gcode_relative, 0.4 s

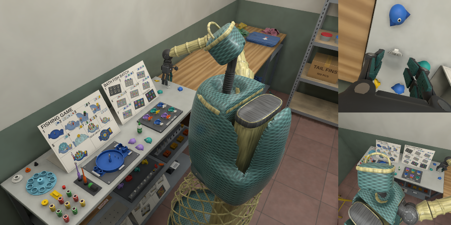R 817 -331 56, 0 0 -100, -31 95 0, 61. Camera -512 903 1137, 57 -55 -61, -67 -74 3

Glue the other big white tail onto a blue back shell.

G91 G1 X1.7 Y0.3 Z-23.0 A0.1 B-0.1 C2.5 S60.9
